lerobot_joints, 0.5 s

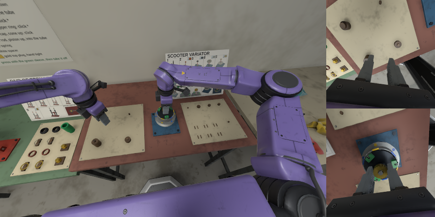R joints 104 32 81 103 69 103 131, 471 -76 141, 0 0 -100, -100 7 0, 33. L joints 150 45 35 121 -34 -82 -146, 425 215 176, 0 0 -100, -62 -78 0, 34. Torso joints 703. Base. Head -9 53. Camera 124 -11 605, 60 -9 -80, -15 -99 0
{"right_j1.pos": 103.9, "right_j2.pos": 32.5, "right_j3.pos": 80.6, "right_j4.pos": 102.9, "right_j5.pos": 68.6, "right_j6.pos": 103.4, "right_j7.pos": 130.9, "right_grip.pos": 35, "left_j1.pos": 150.5, "left_j2.pos": 45.4, "left_j3.pos": 35.0, "left_j4.pos": 120.5, "left_j5.pos": -34.1, "left_j6.pos": -82.1, "left_j7.pos": -145.9, "left_grip.pos": 37, "t1.pos": 702.6, "forward.pos": 0.0, "left.pos": 0.0, "turn_left.pos": 0.0, "pan.pos": -8.6, "tilt.pos": 52.6}

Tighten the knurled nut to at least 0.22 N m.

{"right_j1.pos": 101.9, "right_j2.pos": 32.6, "right_j3.pos": 82.8, "right_j4.pos": 102.7, "right_j5.pos": 66.2, "right_j6.pos": 105.5, "right_j7.pos": 156.5, "right_grip.pos": 51, "left_j1.pos": 150.5, "left_j2.pos": 45.4, "left_j3.pos": 35.0, "left_j4.pos": 120.5, "left_j5.pos": -34.0, "left_j6.pos": -82.1, "left_j7.pos": -145.9, "left_grip.pos": 37, "t1.pos": 702.3, "forward.pos": 0.0, "left.pos": 0.0, "turn_left.pos": 0.0, "pan.pos": -8.6, "tilt.pos": 52.6}
